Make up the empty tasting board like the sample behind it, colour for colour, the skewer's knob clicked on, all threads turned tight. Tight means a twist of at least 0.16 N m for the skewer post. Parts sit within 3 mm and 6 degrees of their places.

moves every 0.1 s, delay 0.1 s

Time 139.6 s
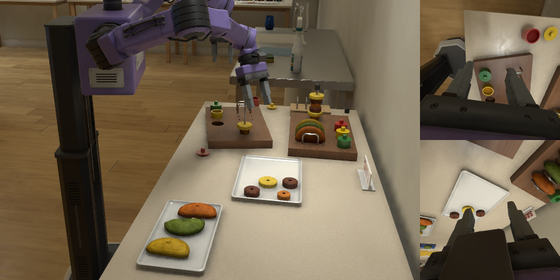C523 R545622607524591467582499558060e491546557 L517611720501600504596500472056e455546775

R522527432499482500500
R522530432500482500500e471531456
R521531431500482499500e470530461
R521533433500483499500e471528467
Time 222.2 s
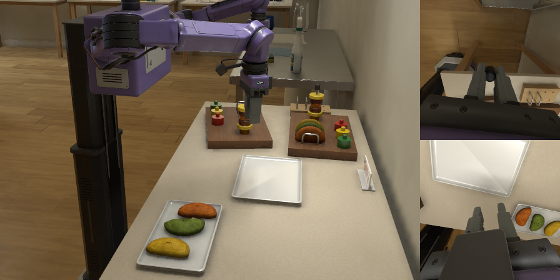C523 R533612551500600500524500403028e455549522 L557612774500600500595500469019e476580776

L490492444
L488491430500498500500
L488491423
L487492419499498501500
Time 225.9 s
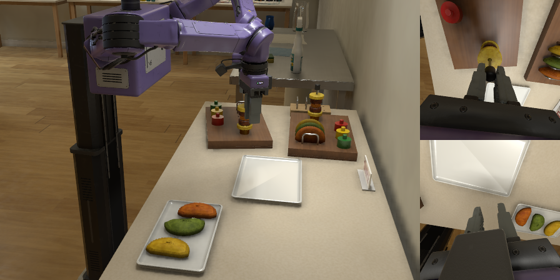C523 R532612551500600500524500403028e455549522 L535618637500600501598500480019e522537715

L500508500
L500507500
L500507500
L500507500
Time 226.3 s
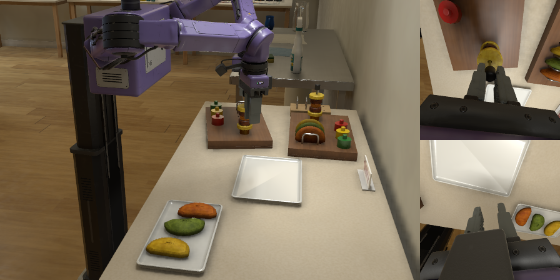C523 R532612551500600500524500403028e455549522 L535621637500600501598500480019e523538715

L500508500e503507501
L500508500
L500507500
hold
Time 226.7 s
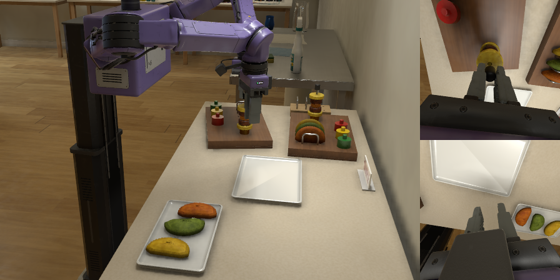C523 R532612551500600500524500403028e455549522 L535623637500600501598500480019e524539715

hold
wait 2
L500503500
L500506500
L500509500
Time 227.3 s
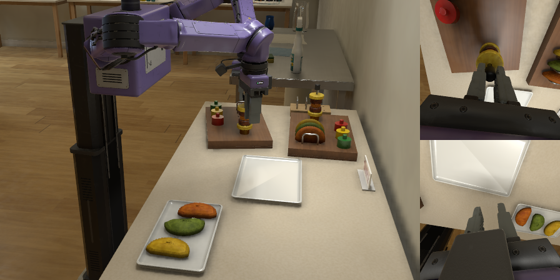C523 R532612551500600500524500403028e455549522 L535624637500600501598500480019e524540715

L500512500
L500515500
L500517500500500501500
L500517500
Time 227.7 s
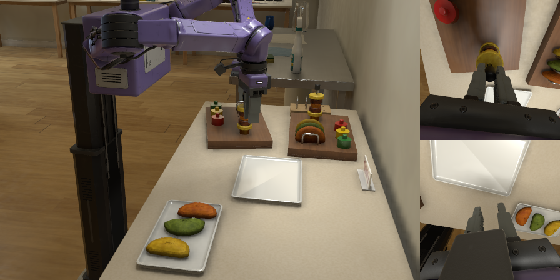C523 R532612552500600500524500403028e455549522 L535624637501600500598499480019e524540715

hold
hold
hold
hold
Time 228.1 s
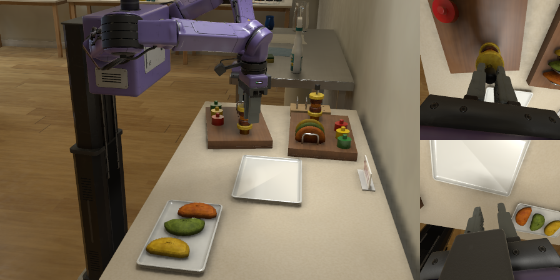C523 R532612551500600500524500403028e455549522 L535626637500600500598500480019e524541714

hold
L500513500
L500515500
L500517501
L500518500
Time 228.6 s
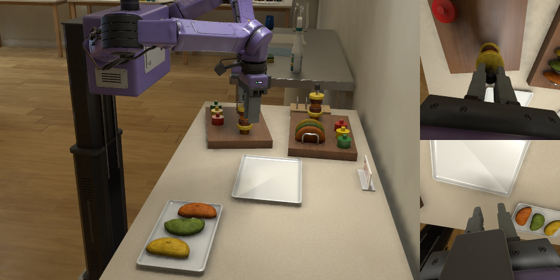C523 R532612552500600500524500403028e455549522 L535626637500600500598499480019e524541714

hold
L500518500
hold
hold
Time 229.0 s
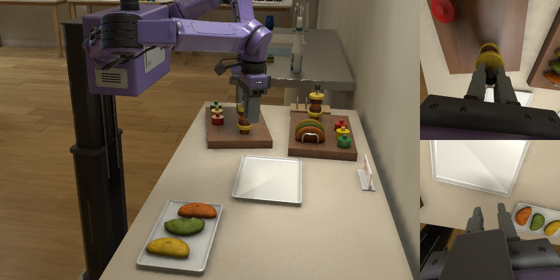C523 R532612552500600500524500403028e455549522 L535627637501600500598499480019e525541714

L500510500500500501500
L500504500
L500501500500500500500
L500498500
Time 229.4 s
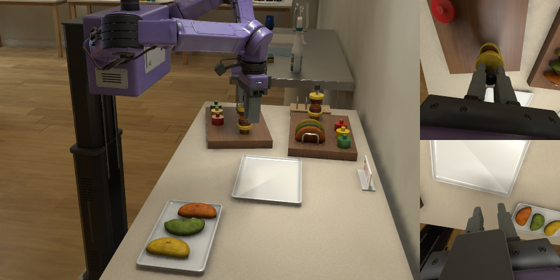C523 R532612551500600500524500403028e455549522 L535627637500600499598500480019e524541714

hold
hold
hold
L500500500500500500500
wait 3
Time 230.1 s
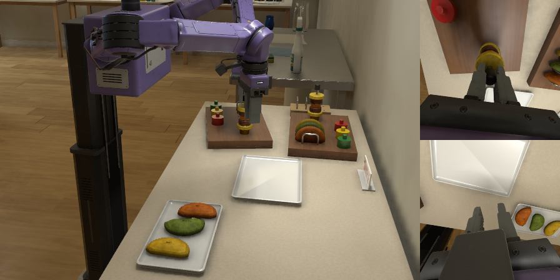C523 R532612551500600500524500403028e454549522 L535627637500600499598500480019e524540714

L500500500500500500515
hold
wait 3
L499495500
L500488500
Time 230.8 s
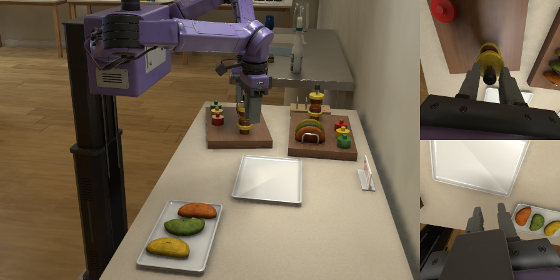C523 R532612551500600500524500403028e455549522 L535627637500600499598500480034e524540714

L500478500
L501470501
L511471514e492492518
L526478532500499500500e493500531
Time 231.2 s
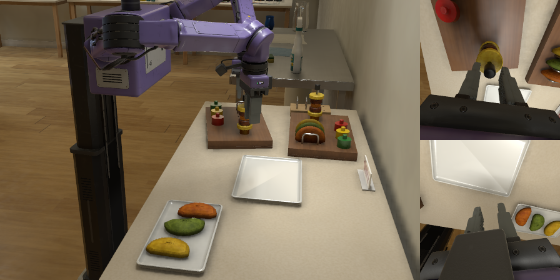C523 R532612551500600500524500403028e455549522 L535621637500600499598500480034e523538715

L540490549e494509542
L548500559500499500492e494515545
L550508563500499500500e493519543
L550513563501498500500e494523539
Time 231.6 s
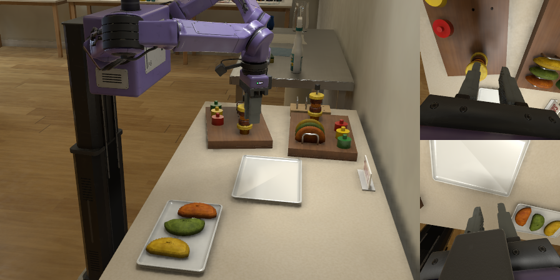C523 R532612551500600500524500403028e454549522 L545616649500600499598500481027e521539727

L550516562
L550519562
L551522562
L550525562500499500500
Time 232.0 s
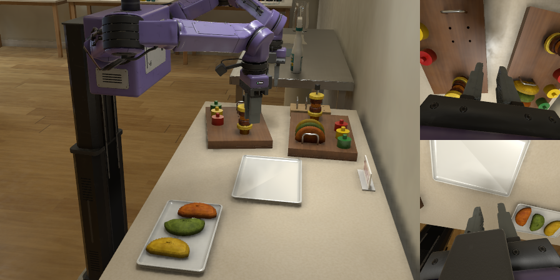C523 R532612551500600500524500403028e454549522 L562621669500600499598500483026e519546739

L549527561e499524515
L548529560e502526510
L547531558501498499500
L545532556
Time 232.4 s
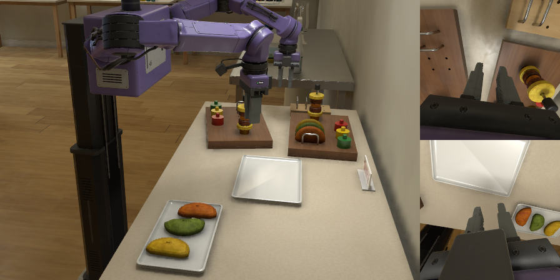C523 R532612551500600500524500403028e454549522 L578629689499600499599501483026e518553744

L538528547
L529522535
L518514520
L509507509
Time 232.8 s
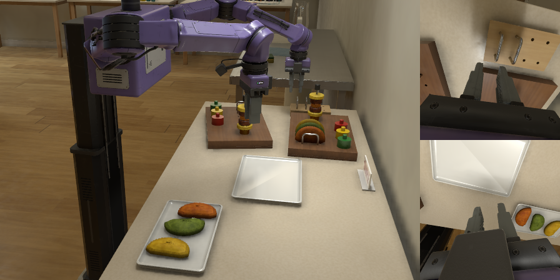C523 R533612551500600500524500403028e454549522 L591638706499600500599501485026e520560744

hold
hold
hold
hold
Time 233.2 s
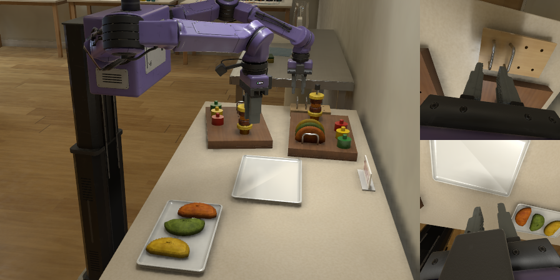C523 R532612551500600500524500403028e454549522 L593640708500600500599500485026e520561743

hold
hold
L500499499
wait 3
L500504500
L500510500
L500519500
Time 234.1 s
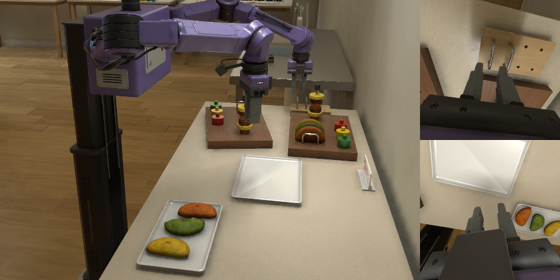C523 R532612551500600500524500403028e455549522 L593640708500600500599500485026e521561743

L500525500
L500526501
L500521501
L500513501
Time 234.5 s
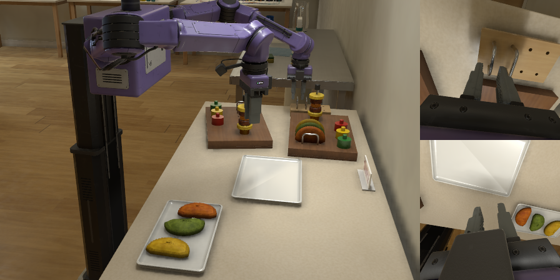C523 R532612551500600500524500403028e454549522 L593647708500600500599500485026e522563742

hold
hold
L500500500500500500474
hold
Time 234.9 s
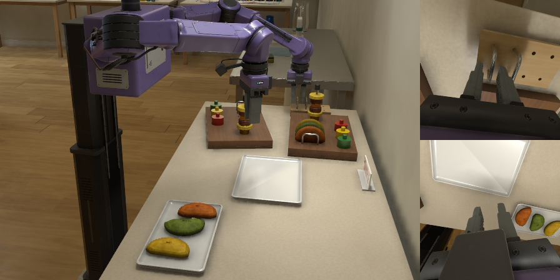C523 R532612551500600500524500403028e454549522 L593650708500600500599500485026e522565741

hold
hold
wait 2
L500491500e499501503
L500482500e497497505
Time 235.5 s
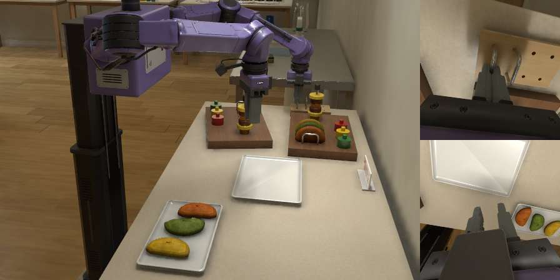C523 R532612551500600500524500403028e455549522 L593650708500600500599500485005e522565741

L500467500
L496458498500503500500
L478458486500515500500
L457467473500529501500
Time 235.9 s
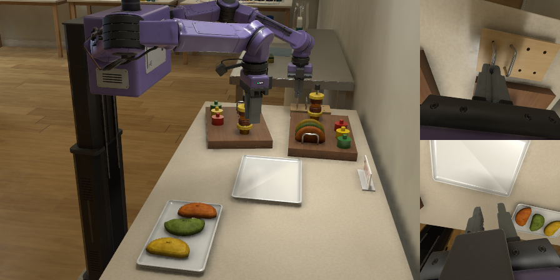C523 R533612551500600500524500403028e455549522 L593642708500600500599500484005e521562743

L440479463500540501500
L433488459500545501500e482495522
L430496457500547501500e486501518
L431502456500548501500
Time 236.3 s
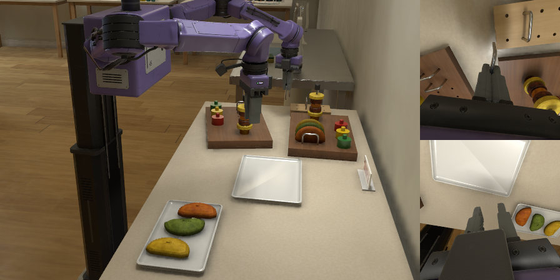C523 R532612551500600500524500403028e455549522 L578633698500600500587500450005e515557750

L431507456500548500500
L432511457500547500500
L433515458499545501500
L437517461499543501500
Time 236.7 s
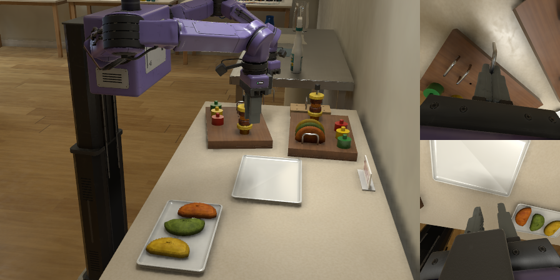C523 R532612551500600500524500403028e455549522 L556635684501600500549500413005e513558753

L448516468499535501500e509507491
L462512477499526500500
L478507486500515500500
L490503494500507500500
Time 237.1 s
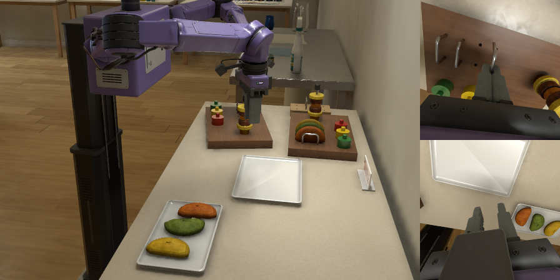C523 R532612551500600500524500403028e455549522 L538640673500600500510500400005e515560750

L496501498
hold
hold
hold
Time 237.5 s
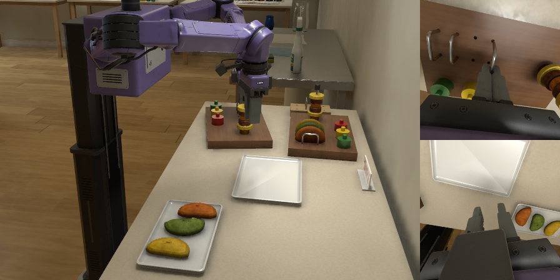C523 R532612551500600500524500403028e455549522 L535640671500600500504500400005e516560749

L500500500
hold
L500502500
L500505500
L500507501
L500507501
L500507501
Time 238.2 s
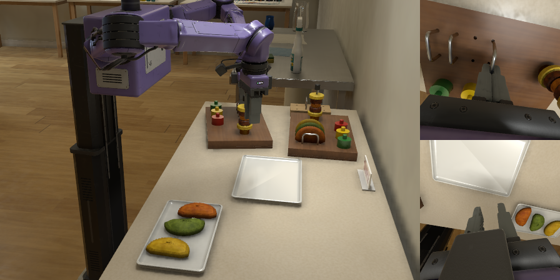C523 R532612551500600500524500403028e455549522 L535642672500600500504500400005e516560749

L500507500
L500507500
L500507500
L500507500
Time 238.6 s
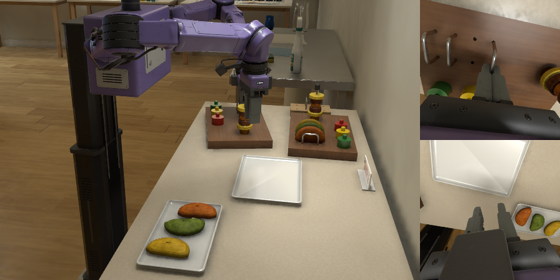C523 R532612551500600500524500403028e455549522 L535644672500600500504500400005e517561749

L500507500
L500507500
L500507500
L500507500
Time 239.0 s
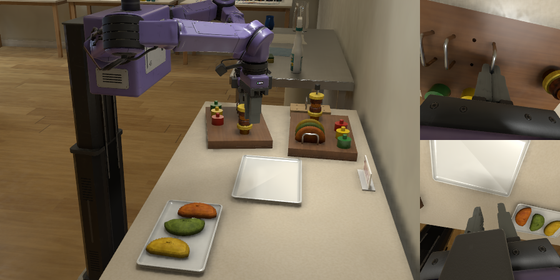C523 R532612551500600500524500403028e455549522 L535646672500600500504500400005e517562748

L499507500
L499507500
L500507500
L500505500
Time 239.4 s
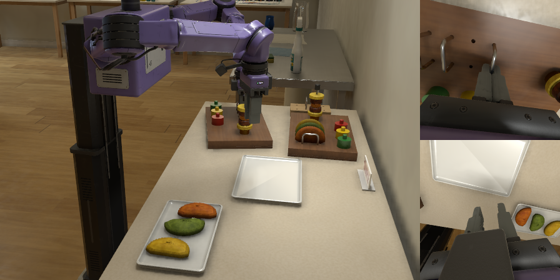C523 R532612551500600500524500403028e455549522 L535649672500600500504500400005e518563748

hold
L500501500
hold
hold
L500500500500500500517
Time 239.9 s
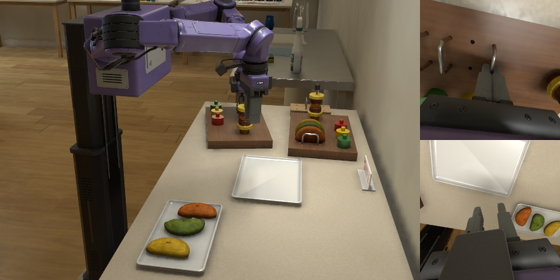C523 R532612551500600500524500403028e455549522 L535650672500600500504500400005e518563747

hold
hold
hold
L500497500
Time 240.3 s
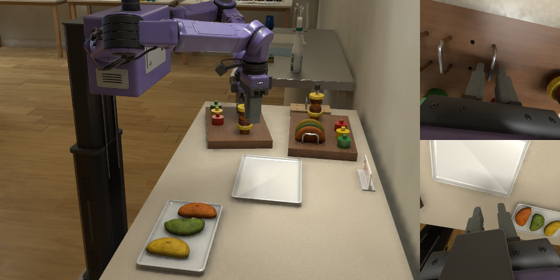C523 R532612551500600500524500403028e455549522 L535650672500600500504500400022e518563747

L500492500
L500484500
L500475500e495493505
L509471505500494500500
